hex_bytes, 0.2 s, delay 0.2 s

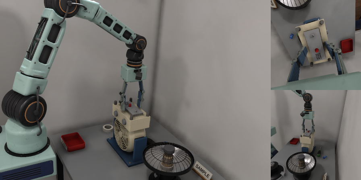R 23 598 1206, 0 100 0, -87 0 -49, 70. Base. Camera 841, 3 40 92, 100 -7 0

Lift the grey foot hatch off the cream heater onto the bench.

8008007F9800800800C78800800800
